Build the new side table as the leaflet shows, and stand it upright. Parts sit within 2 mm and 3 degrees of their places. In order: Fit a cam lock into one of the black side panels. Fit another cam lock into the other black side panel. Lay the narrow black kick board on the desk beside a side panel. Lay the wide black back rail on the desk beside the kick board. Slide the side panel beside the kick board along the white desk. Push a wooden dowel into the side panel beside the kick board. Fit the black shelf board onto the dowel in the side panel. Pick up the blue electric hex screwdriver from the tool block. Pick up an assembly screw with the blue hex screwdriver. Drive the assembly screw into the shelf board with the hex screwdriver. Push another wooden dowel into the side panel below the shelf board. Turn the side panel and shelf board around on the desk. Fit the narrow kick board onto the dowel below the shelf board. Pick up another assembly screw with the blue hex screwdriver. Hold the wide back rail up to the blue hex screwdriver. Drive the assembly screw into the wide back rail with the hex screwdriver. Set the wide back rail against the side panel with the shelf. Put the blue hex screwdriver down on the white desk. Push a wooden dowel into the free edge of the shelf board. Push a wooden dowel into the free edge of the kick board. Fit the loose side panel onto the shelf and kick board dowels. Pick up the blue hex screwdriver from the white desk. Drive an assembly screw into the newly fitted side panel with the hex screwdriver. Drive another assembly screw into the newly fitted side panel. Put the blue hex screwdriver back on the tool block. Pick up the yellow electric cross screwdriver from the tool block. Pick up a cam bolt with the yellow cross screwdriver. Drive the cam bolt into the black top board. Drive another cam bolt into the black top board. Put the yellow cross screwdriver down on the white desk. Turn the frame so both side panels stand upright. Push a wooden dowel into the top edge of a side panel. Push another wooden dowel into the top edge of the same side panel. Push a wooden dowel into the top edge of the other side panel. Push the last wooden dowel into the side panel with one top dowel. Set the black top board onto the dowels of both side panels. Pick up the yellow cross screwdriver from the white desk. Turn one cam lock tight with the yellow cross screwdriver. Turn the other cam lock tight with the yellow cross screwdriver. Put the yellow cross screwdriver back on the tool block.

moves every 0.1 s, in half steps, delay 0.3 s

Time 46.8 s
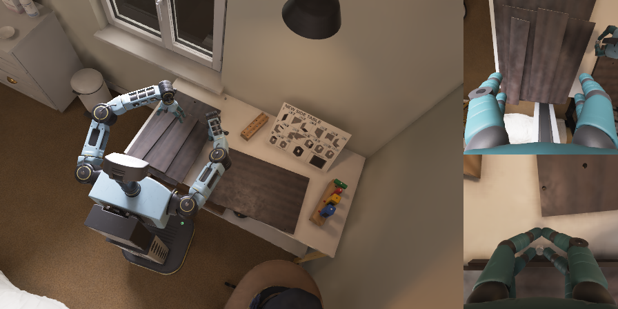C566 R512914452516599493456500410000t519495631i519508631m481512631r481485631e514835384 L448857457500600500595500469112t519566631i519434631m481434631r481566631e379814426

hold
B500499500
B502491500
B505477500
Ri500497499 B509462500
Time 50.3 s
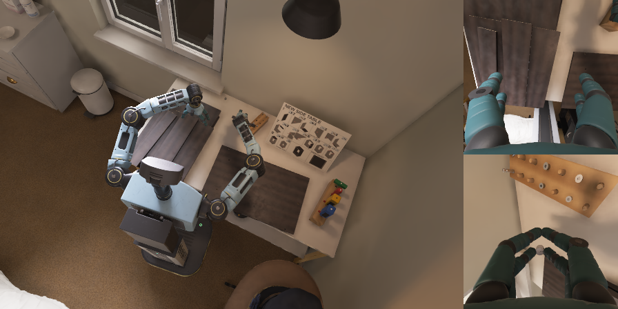C566 R549898481512578561467561428000t519495631i519508631m481512631r481485631e555832375 L481857454500600500595500469112t519566631i519434631m481434631r481566631e412814423

R542428522551490489500
R546426514549490487500
R551426504550490484500
R554424496548488483500
R557428487547488479500
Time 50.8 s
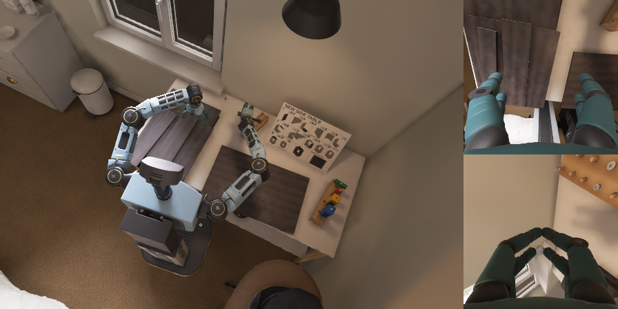C566 R556884489511552584475584451000t519495631i519508631m481512631r481485631e561832370 L481857454500600500595500469112t519566631i519434631m481434631r481566631e412814423

R557430478545486476500
R557434468541486471500
R555438459538486468500
R554446449536484465500
R552456444532482463500
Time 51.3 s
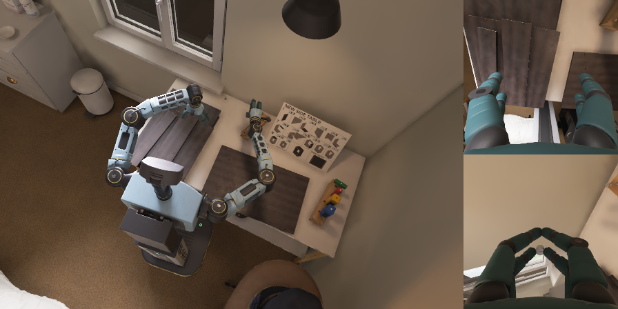C566 R567869488508522597490597479000t519495631i519508631m481512631r481485631e568841360 L481857454500600500595500469112t519566631i519434631m481434631r481566631e412814423

R553468435526482460500
R547480429519480458500
R544494422514480454500
R540506420508480454500
R536518418501480455500
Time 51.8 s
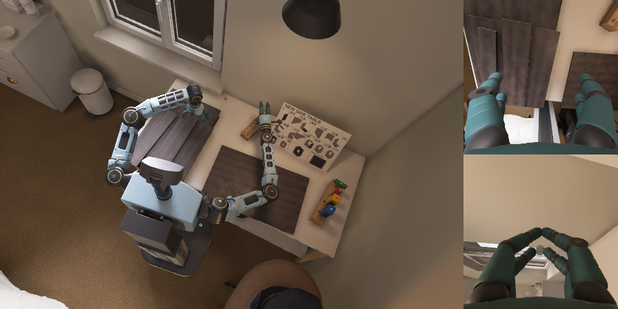C566 R577859478498500600516599500000t519495631i519508631m481512631r481485631e572855348 L481857454500600500595500469112t519566631i519434631m481434631r481566631e412814423

R534528416496478454500
R533538415488478455500
R535546414486480455500
R536554412481480459500
R538560411477482460500
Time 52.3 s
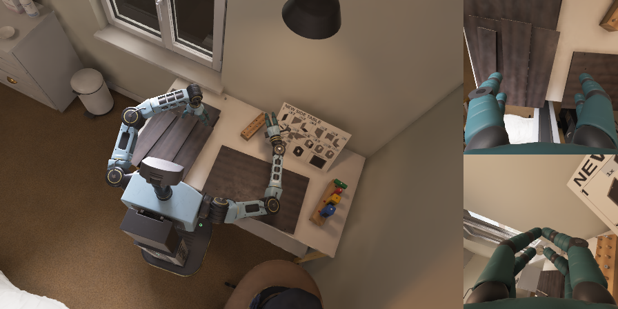C566 R585862462484501599545589507000t519495631i519508631m481512631r481485631e574861335 L481857454500600500595500469112t519566631i519434631m481434631r481566631e412814423

R541564408471482462500
R542568404469484463500
R547570401465486464500
R549570399463488466500
R552568397460490468500
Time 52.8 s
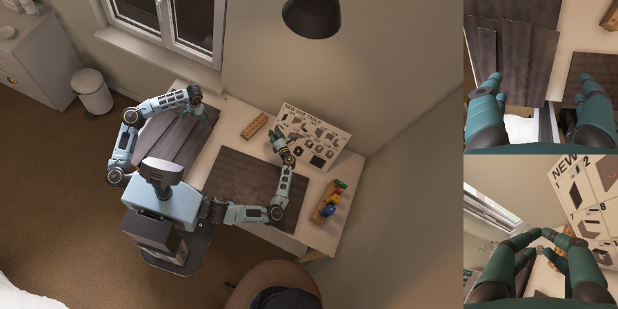C566 R593874444474522594568573502000t519495631i519508631m481512631r481485631e577856323 L481857454500600500595500469112t519566631i519434631m481434631r481566631e412814423

R553568393457492471500
R557564390457494473500
R557560387455496475500
R557556384455498475500
R557552382454500476500
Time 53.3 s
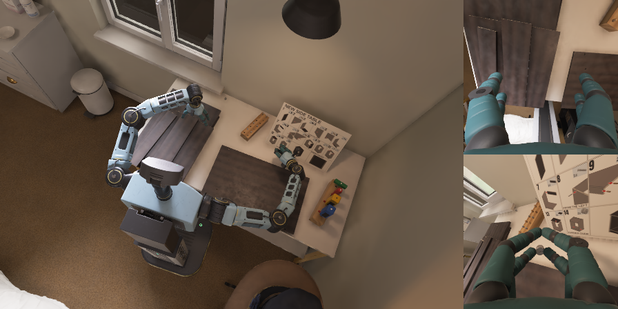C566 R603890424475551583583555491000t519495631i519508631m481512631r481485631e579847314 L481857454500600500595500469112t519566631i519434631m481434631r481566631e412814423

R558546379452502477500
R559540377451504479500
R559534375452506480500
R559532375452508480500
R555522373453510482500
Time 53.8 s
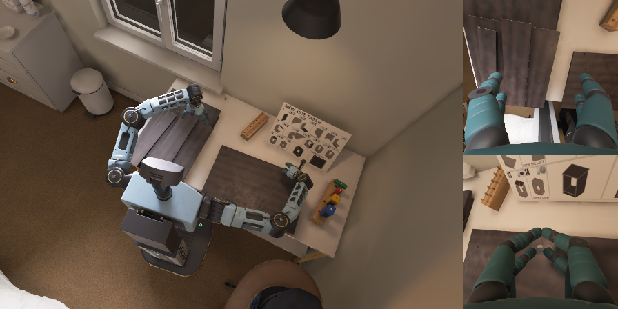C566 R616901400485577563591535478000t519495631i519508631m481512631r481485631e579838308 L481857454500600500595500469112t519566631i519434631m481434631r481566631e412814423

R554516374452512483500
R548508379455514483500
R542506389459514485500
R532512411467510489500
R523524437475508492500
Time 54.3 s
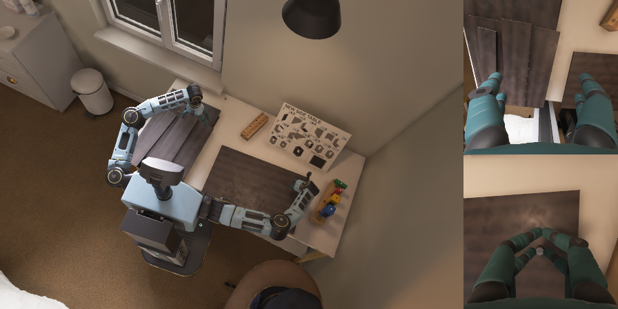C566 R628908375499594535592514464000t519495631i519508631m481512631r481485631e578829304 L481857454500600500595500469112t519566631i519434631m481434631r481566631e412814423

R510536465
R503544485
R499534493
hold
hold
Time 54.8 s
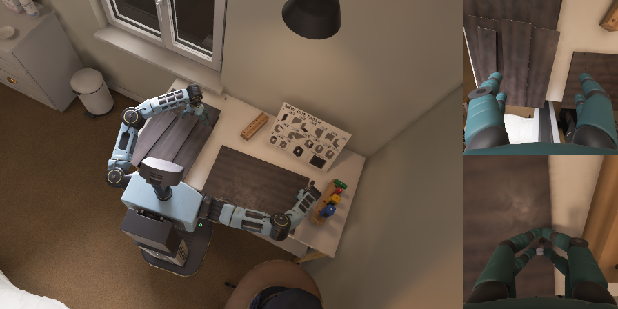C566 R634912360507598516590501456000t519495631i519508631m481512631r481485631e577827304 L481857454500600500595500469112t519566631i519434631m481434631r481566631e412814423

hold
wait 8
R497502500500498500500
R497508500500494500500
R499512498500492500500
R499512498500490500500
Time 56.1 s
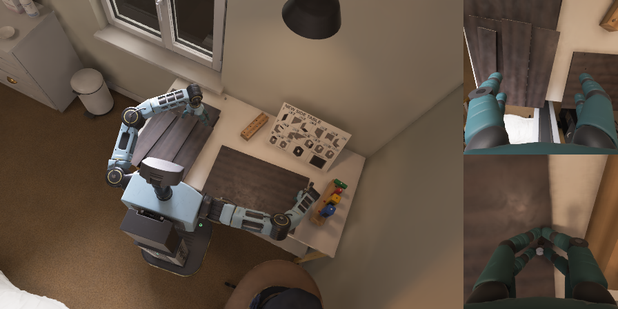C566 R634916359507598516590500456000t519495631i519508631m481512631r481485631e578829304 L481857454500600500595500469112t519566631i519434631m481434631r481566631e412814423

R499512498500490500500
R497512500502490499500
R499512498
R499510498
R499508498
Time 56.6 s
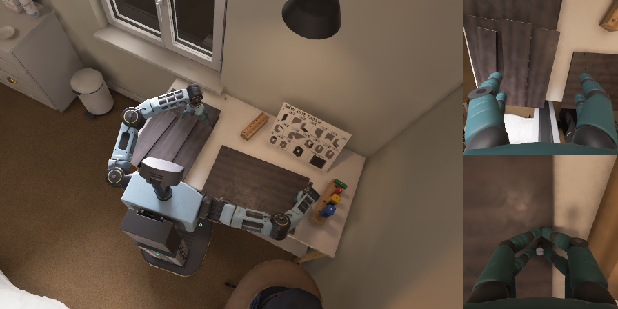C566 R634919359506599516592501462000t519495631i519508631m481512631r481485631e578831305 L481857454500600500595500469112t519566631i519434631m481434631r481566631e412814423

R497506500
R497506500
R496504498
R497504497
R497504497
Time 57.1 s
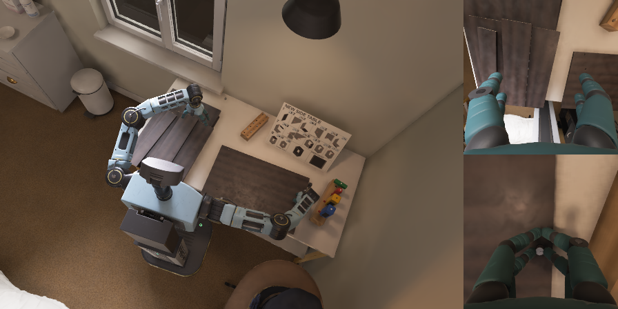C566 R635921360506598517593500464000t519495631i519508631m481512631r481485631e578833305 L481857454500600500595500469112t519566631i519434631m481434631r481566631e412814423

hold
R497504500
R499498498
hold
hold
hold
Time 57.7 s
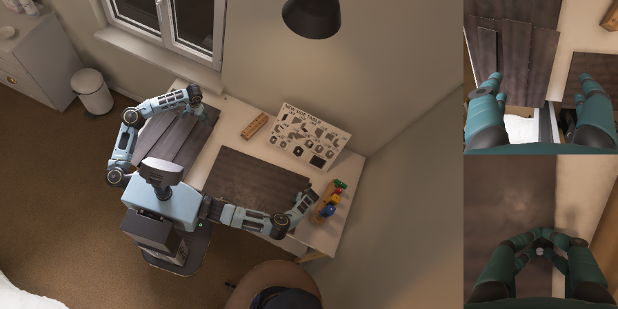C566 R634922359506598517593500464000t519495631i519508631m481512631r481485631e578834306 L481857454500600500595500469112t519566631i519434631m481434631r481566631e412814423

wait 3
R497500500
hold
R494500500
R496500498
hold
R499502496
R500502497
hold
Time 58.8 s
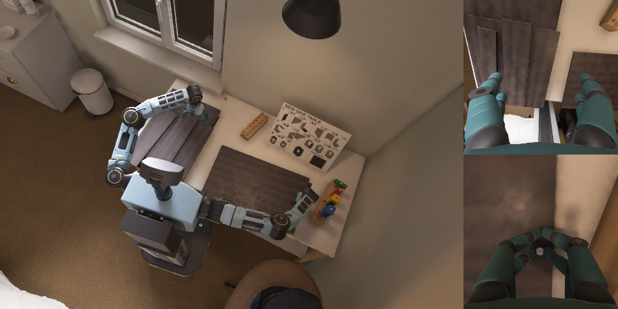C566 R634922359506598517593500464000t519495631i519508631m481512631r481485631e578834306 L481857454500600500595500469112t519566631i519434631m481434631r481566631e412814423

R499502498
hold
R497500500
hold
hold
hold
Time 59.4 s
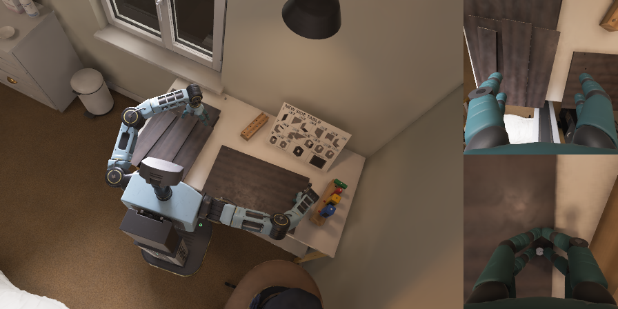C566 R635922359506598517593500464000t519495631i519508631m481511631r481485631e578834306 L481857454500600500595500469112t519566631i519434631m481434631r481566631e412814423

hold
Rt500500499i500498499m500496499r500504499
Rt500494500i500503500m500500499r500501500
Rt500488500i500509500m500505500r500499500
Rt500488501i500510501m500506501r500498501
Rm500505501r500497501
Rm500505501
Rt500499500
Rm500504501r500497501
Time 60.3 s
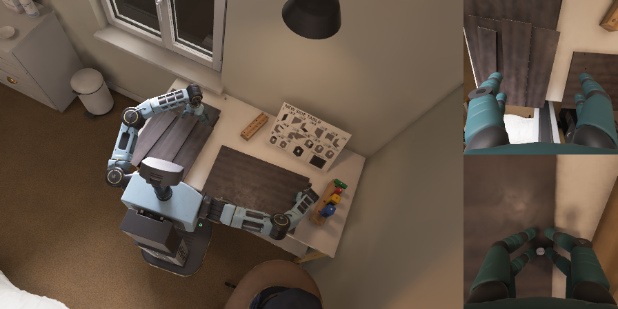C566 R634922359506598517593500464014t519485631i519515631m481514630r481485631e578834306 L481857454500600500595500469112t519566631i519434631m481434631r481566631e412814423

Rt500501500i500499500
Rr500496501
R499498498m500503501
R499492498
R499486498r500496500
R497478497r500499500
R496474498m500499500r500501500
R496476498r500502500
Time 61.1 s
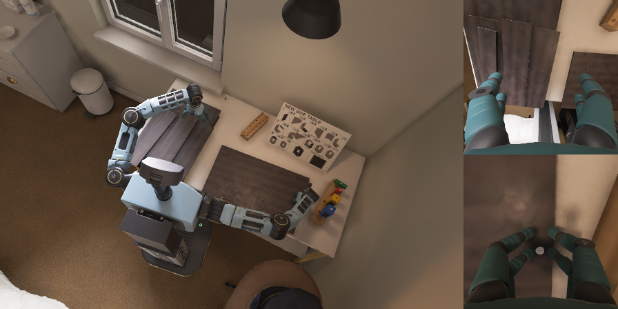C566 R635921359506598517593500464019t519483631i519517631m481519632r481481632e578834306 L481857454500600500595500469112t519566631i519434631m481434631r481566631e412814423

Rm500498500
R499490498
hold
hold
hold
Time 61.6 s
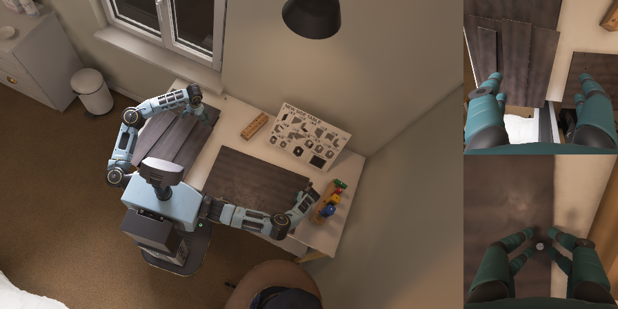C566 R635918359506598517593500464019t519483631i519517631m481518632r481482631e578831305 L481857454500600500595500469112t519566631i519434631m481434631r481566631e412814423

hold
hold
R496498498
R494498500
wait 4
R507498496t500504499i500494498m500493498r500506498
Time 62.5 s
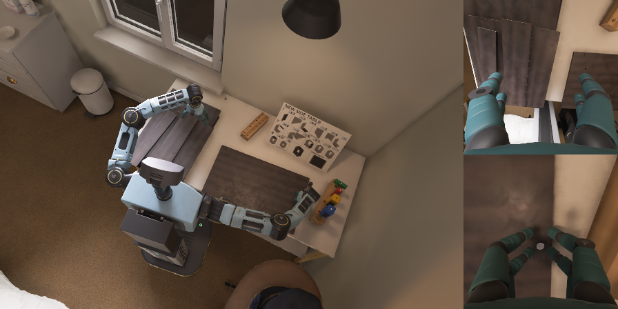C566 R634917359506598517593500464019t519483631i519517631m481518632r481482631e578830305 L481857454500600500595500469112t519566631i519434631m481434631r481566631e412814423

R515500493t500514494i500479491m500479490r500521491
R518502490t500506498i500491497m500490497r500509497
R515504490t500513495i500481491m500480491r500519491
R509504492t500495503i500509504m500508504r500493504
Rt500494503
R500498497499500498500r500493503
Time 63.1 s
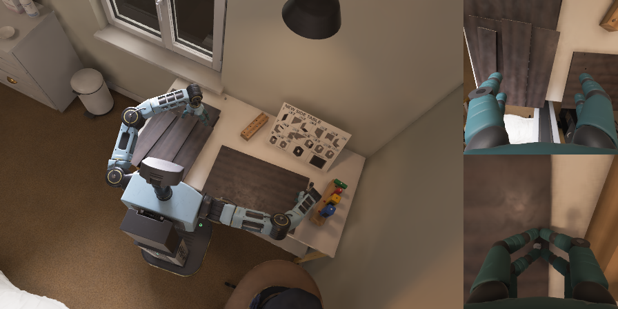C566 R636918359506598517593501464000t519491628i519505627m481506627r481493627e578832305 L481857454500600500595500469112t519566631i519434631m481434631r481566631e412814423

hold
hold
hold
R497500500
R497504500
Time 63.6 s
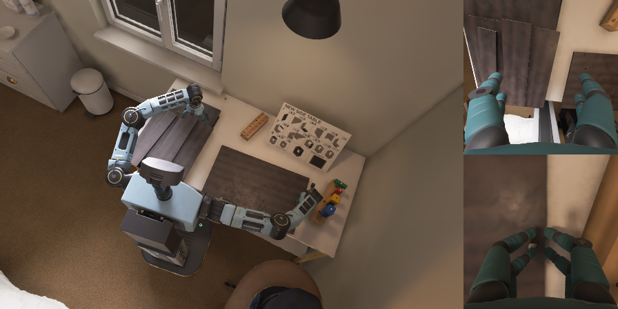C566 R638918358506598516593500464011t519486631i519513631m481513631r481487631e578834306 L481857454500600500595500469112t519566631i519434631m481434631r481566631e412814423

R497506500
R497508500
R497508500
R496508498
R497508497
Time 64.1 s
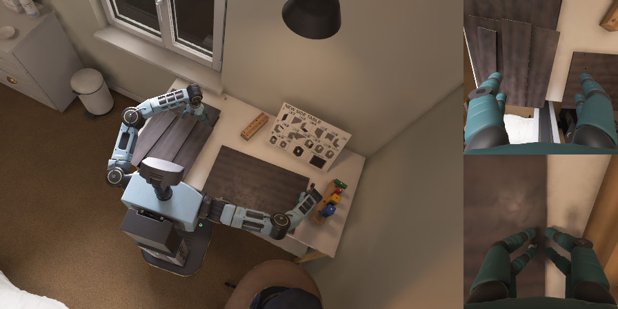C566 R638919358506598516593500464011t519486631i519514631m481514631r481486631e578834306 L481857454500600500595500469112t519566631i519434631m481434631r481566631e412814423

R497508497
R499508498
R499508498
R497508500
R497508500
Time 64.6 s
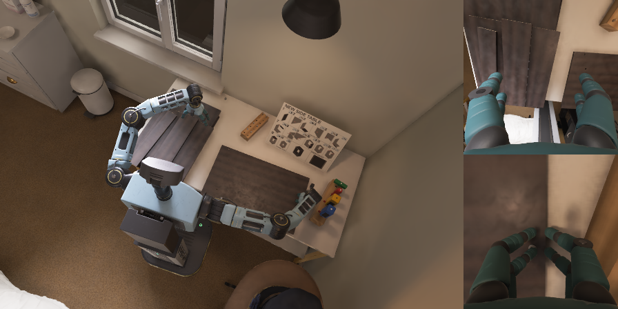C566 R638921358506598516593500464011t519486631i519514631m481514631r481486631e578835306 L481857454500600500595500469112t519566631i519434631m481434631r481566631e412814423

R499498498
R499498498r500499501
Rr500498501
hold
hold
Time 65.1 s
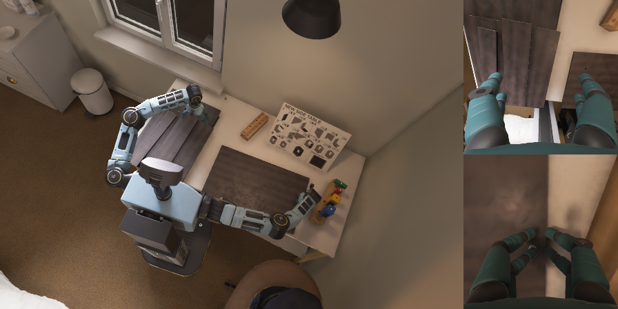C566 R638922358506598516593500464011t519486631i519514631m481514631r481487631e578837307 L481857454500600500595500469112t519566631i519434631m481434631r481566631e412814423

hold
R496490498t500495500i500505500m500505500r500494501
R494482500r500493501
R490472501
R484466503i500502500m500502500r500498500
R480464507r500500499
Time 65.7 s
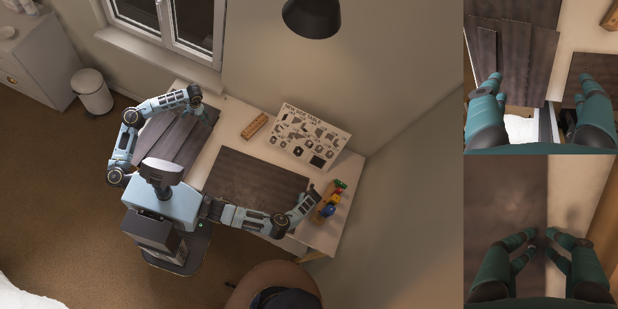C566 R638921358506598516593500464016t519484631i519516631m481516631r481483631e578836306 L481857454500600500595500469112t519566631i519434631m481434631r481566631e412814423

R480466507
R485476504
hold
R496494498
hold
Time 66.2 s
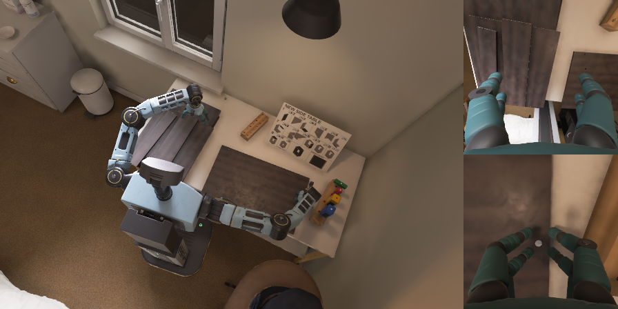C566 R635915359507598516593500464021t519481631i519519631m481519631r481480631e578830305 L481857454500600500595500469112t519566631i519434631m481434631r481566631e412814423

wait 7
R480492514
R463486531
R442478552
R426472567
R412468579
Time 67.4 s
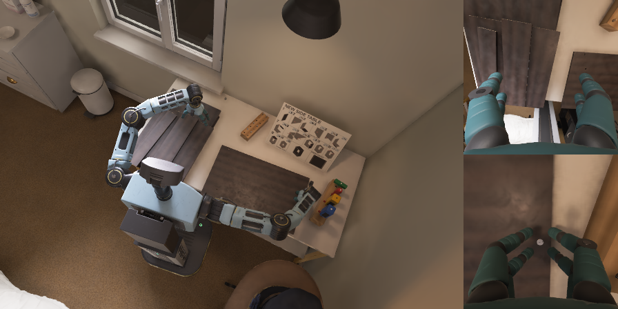C566 R634914360506598516593500464021t519481631i519519631m481519631r481481631e578829304 L481857454500600500595500469112t519566631i519434631m481434631r481566631e412814423

R407466586
R403466587
R403466589
R403466589
R403466589
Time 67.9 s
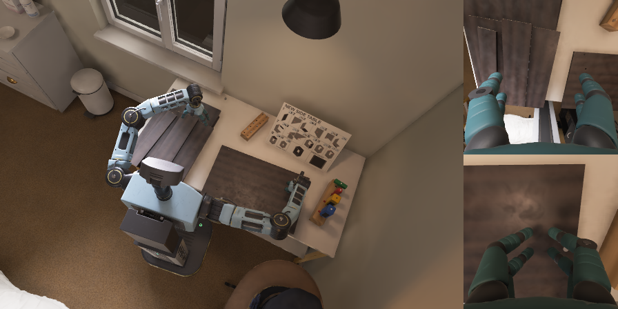C566 R620909373507598516593499464021t519481631i519519631m481519631r481481631e577826304 L481857454500600500595500469112t519566631i519434631m481434631r481566631e412814423

R404466588
R404466588
R409468584
R415468579
R427474566
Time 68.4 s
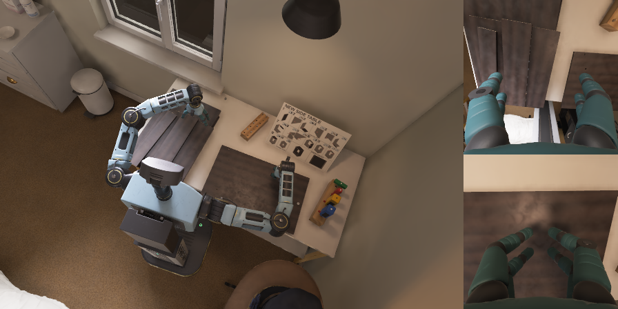C566 R600903392507598516593500464021t519481631i519519631m481519631r481481631e579839309 L481857454500600500595500469112t519566631i519434631m481434631r481566631e412814423

R442478552
R463486531
hold
hold
hold
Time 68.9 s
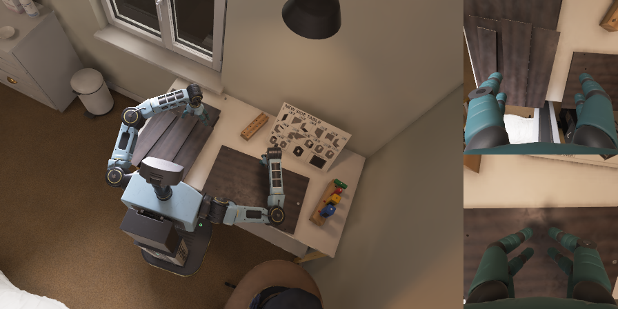C566 R584897407506598516593500464021t519481631i519519631m481519631r481480631e577855323 L481857454500600500595500469112t519566631i519434631m481434631r481566631e412814423

hold
hold
B502500497
B509501487
B519503472
B529504456
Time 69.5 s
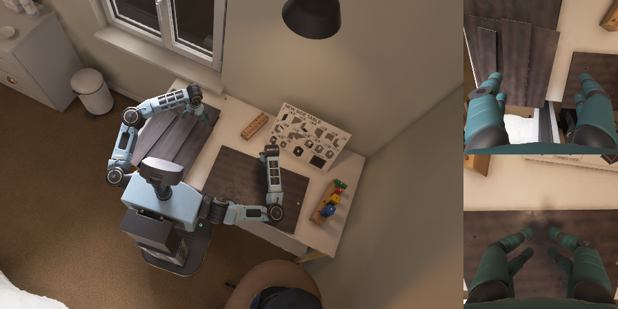C566 R582896409506598516593500464021t519481631i519519631m481519631r481480631e577856325 L481857454500600500595500469112t519566631i519434631m481434631r481566631e412814423

B538505444
B545505434
B550505427
B552505424
B552505424
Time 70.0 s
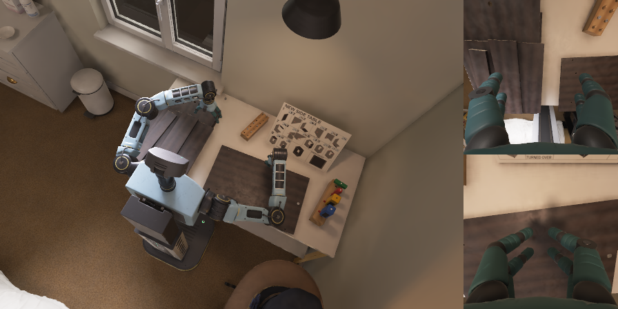C566 R595896404509598515587500451021t519481631i519519631m481519631r481480631e578856322 L501857461500600500590500456112t519566631i519434631m481434631r481566631e426815437

B549505426
B545505432
B539505442
B531504455
B521503469
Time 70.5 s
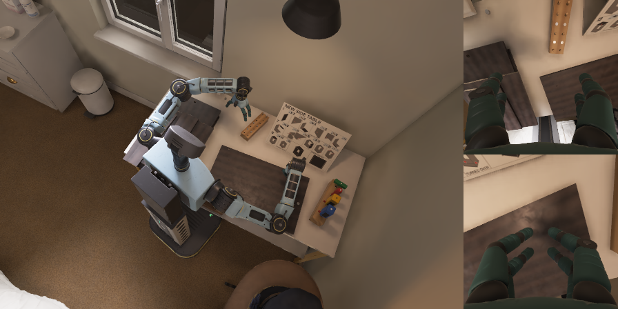C566 R618896388512598512572500430021t519481631i519519631m481519631r481480631e580856313 L543857468499600500575500434112t519566631i519434631m481434631r481566631e463814465

B511501484
hold
hold
hold
hold
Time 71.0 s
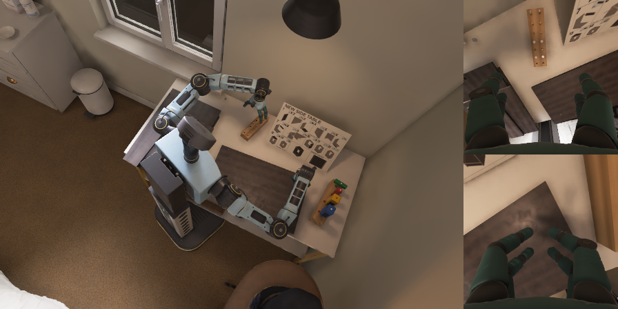C566 R628896378514598511563500422021t519481631i519519631m481519631r481480631e580856307 L563857467499600500567500426112t519566631i519434631m481434631r481566631e487814475

hold
hold
hold
hold
hold
